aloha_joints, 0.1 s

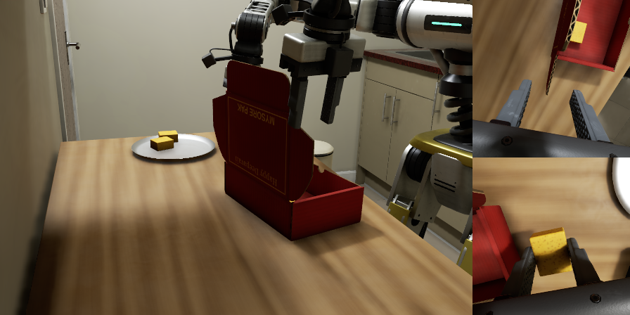R joints 98 45 -104 98 88 -77 56, 494 -208 120, 14 -1 -99, -4 -100 1, 40. L joints 104 26 -99 60 111 -88 -55, 568 153 226, 0 -17 -99, -100 -1 0, 50. Torso joints 447. Base. Camera 1010 728 405, -46 -83 -32, -88 48 1
[1.823, 0.448, -1.729, 1.053, 1.933, -1.544, -0.960, 0.45, 1.714, 0.779, -1.810, 1.706, 1.531, -1.344, 0.972, 0.36, 0.447, 0.000, 0.000, 0.000]

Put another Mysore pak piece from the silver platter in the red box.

[1.825, 0.448, -1.729, 1.052, 1.934, -1.546, -0.961, 0.45, 1.707, 0.605, -1.800, 1.656, 1.549, -1.347, 1.075, 0.34, 0.445, 0.000, 0.000, 0.000]
